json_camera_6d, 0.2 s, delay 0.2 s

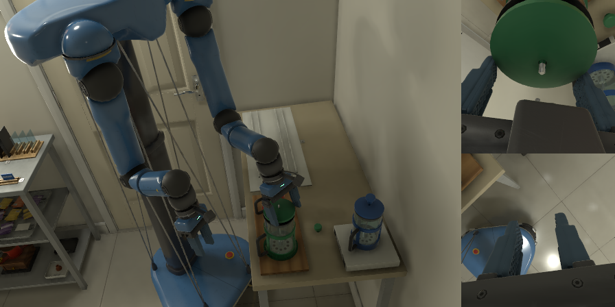R -76 269 1144, 31 85 42, -48 52 -70, 39. L 169 181 1214, 32 85 42, 74 -50 45, 92. Base. Camera 1136, -12 -77 -63
{"right": {"position": [-0.076, 0.269, 1.144], "rotation": [0.820, -0.012, -0.572, -0.482, 0.524, -0.702], "gripper": 0.039}, "left": {"position": [0.169, 0.181, 1.214], "rotation": [-0.591, -0.168, 0.789, 0.742, -0.497, 0.450], "gripper": 0.092}, "base": [0.000, 0.000, 0.000]}

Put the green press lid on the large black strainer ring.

{"right": {"position": [-0.076, 0.270, 1.143], "rotation": [0.820, -0.012, -0.572, -0.482, 0.524, -0.702], "gripper": 0.039}, "left": {"position": [0.167, 0.182, 1.220], "rotation": [-0.590, -0.167, 0.790, 0.741, -0.499, 0.449], "gripper": 0.085}, "base": [0.000, 0.000, 0.000]}
